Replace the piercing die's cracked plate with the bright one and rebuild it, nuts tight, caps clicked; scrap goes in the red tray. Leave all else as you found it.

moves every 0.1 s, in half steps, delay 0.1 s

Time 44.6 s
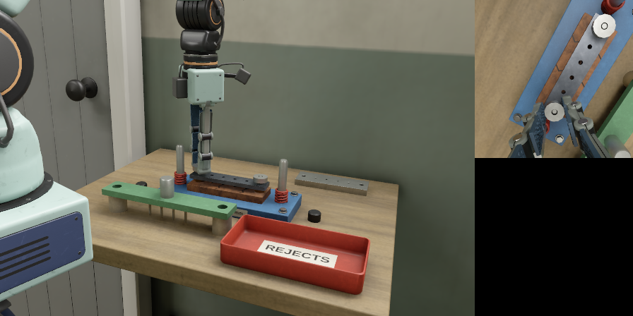C518 R484571448500600500555500416027e456436394

R498500501498486501512
R499500498500544500500
R499500498500588500500
R501500498500606500500e484498509
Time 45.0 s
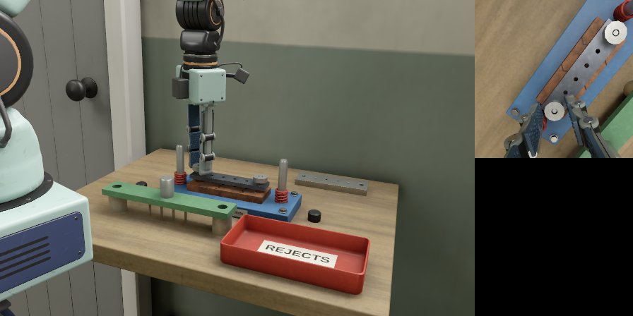C518 R484571447500600500533500405039e455436395

R501500498500610500500
R501500496500608500500
R499500498500610500500
R498500499500610500500
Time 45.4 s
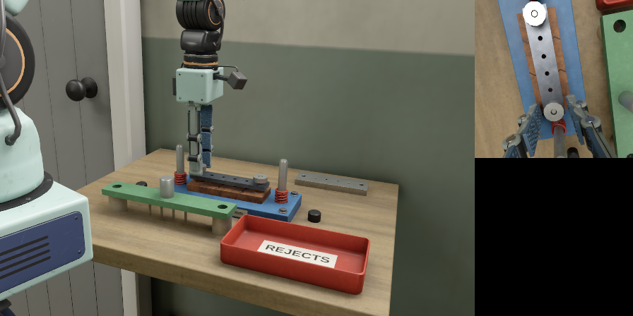C518 R484571447500600500451500413039e450436398

R498500499500608500500
R497500497499608498500
R497500497499600498461
R499500498500562500500
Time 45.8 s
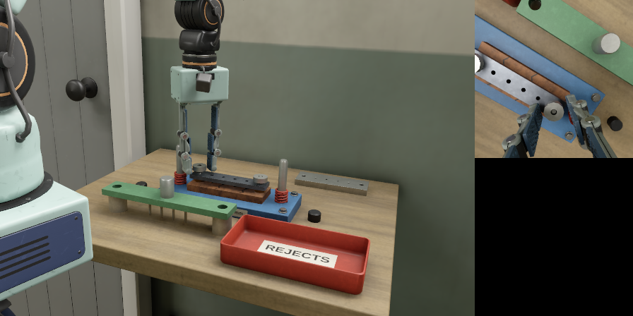C518 R483571446500600500403500475038e444436401

R500498500500520500500
hold
hold
hold
